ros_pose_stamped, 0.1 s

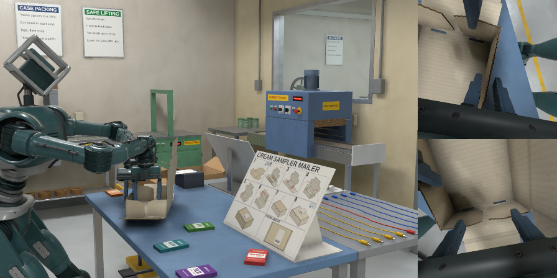R 474 -66 885, 2 0 -100, 99 -10 2, 81. L 398 26 857, -5 -38 -92, -99 11 1, 22. Base. Camera 573 -1798 1327, 8 99 -13, 100 -8 -1
right_pose: {position: {x: 0.4736, y: -0.0661, z: 0.8854}, orientation: {x: 0.741, y: 0.671, z: 0.008, w: 0.009}}
right_gripper: {position: 0.0810}
left_pose: {position: {x: 0.3978, y: 0.0258, z: 0.8567}, orientation: {x: 0.655, y: -0.731, z: 0.127, w: 0.146}}
left_gripper: {position: 0.0216}
base: {forward: 0.0000, left: 0.0000, turn_left: 0.000}

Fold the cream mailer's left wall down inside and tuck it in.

right_pose: {position: {x: 0.4736, y: -0.0672, z: 0.8759}, orientation: {x: 0.741, y: 0.671, z: -0.001, w: 0.002}}
right_gripper: {position: 0.0811}
left_pose: {position: {x: 0.4018, y: 0.0428, z: 0.8909}, orientation: {x: 0.662, y: -0.725, z: 0.126, w: 0.145}}
base: {forward: -0.0001, left: 0.0001, turn_left: 0.000}
